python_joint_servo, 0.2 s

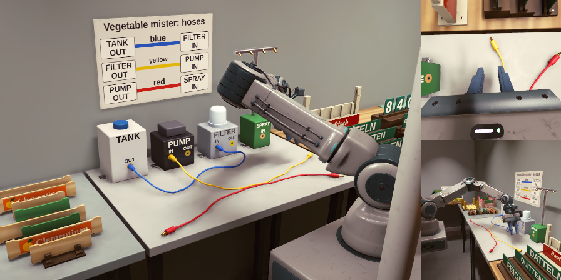R joints -28 66 -74 98 49 46 36, 574 -264 937, 1 -50 -86, -100 -1 0, 26. Torso joints 526. Camera -408 799 1490, 75 -55 -37, -58 -81 1
arm.servo_j([-0.489, 1.150, -1.295, 1.707, 0.857, 0.811, 0.628])
arm.gripper.move(0.026)
torso.move(0.526)

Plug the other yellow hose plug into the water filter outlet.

arm.servo_j([-0.409, 1.223, -1.316, 1.643, 0.875, 0.883, 0.731])
torso.move(0.527)
